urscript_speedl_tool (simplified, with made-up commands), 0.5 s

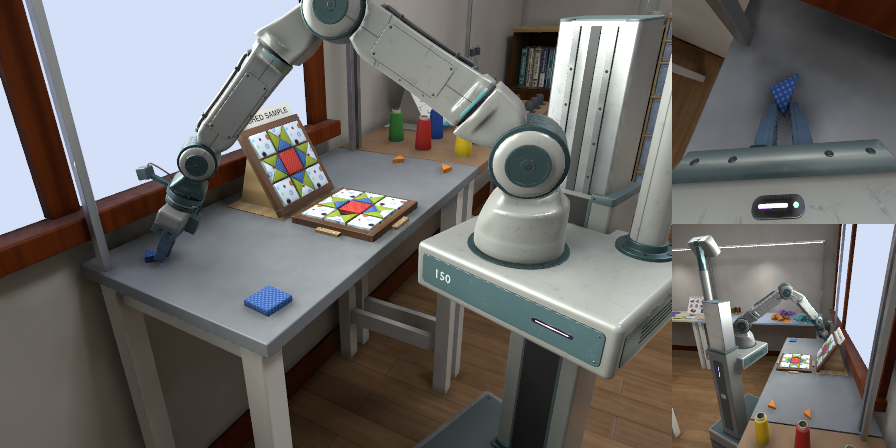R -366 444 870, -48 88 4, 9 1 100, 14. Base. Camera 1300, -2 41 91, 100 4 0

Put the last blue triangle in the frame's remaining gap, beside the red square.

speedl(in_tool([-0.035, 0.005, -0.019, -0.01, -0.01, 0.00]), a=5)
rq_move(164)
set_base([0.000, 0.000, 0.000])
